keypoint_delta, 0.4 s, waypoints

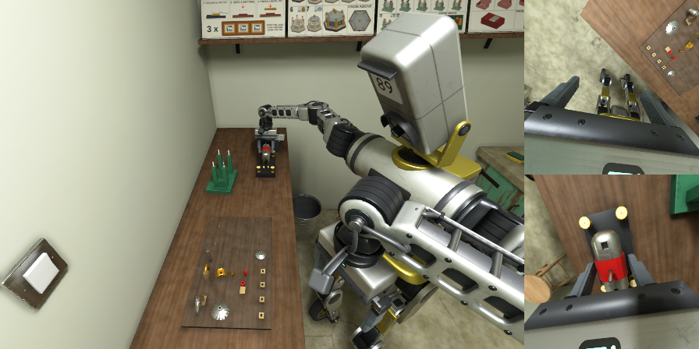R 3 701 1130, -2 99 -16, -100 -1 6, 58. L 129 430 221, 0 100 0, -47 0 88, 110. Base. Camera 809, -2 61 80, 100 3 0

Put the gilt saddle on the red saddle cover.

R501485500 L500500500 B500500500
